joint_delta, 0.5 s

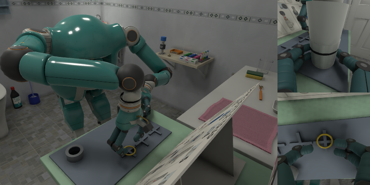R joints 116 49 -78 73 -84 88 -50, 614 -123 832, -1 2 -100, 17 -99 -2, 42, tips 0 -30 129, 12 29 131, -12 29 131. L joints 46 47 -35 129 -148 29 -74, 478 -13 832, 53 -82 -20, -84 -54 1, 50, tips 0 34 145, 12 -33 146, -12 -34 146. Torso joints 354. Camera 966 -380 1254, -69 55 -47, 61 79 4

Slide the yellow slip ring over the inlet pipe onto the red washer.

R497499498503495496491501t500500500i500500500m500500500 L500500500500501499500485t500466489i500528491m500529491
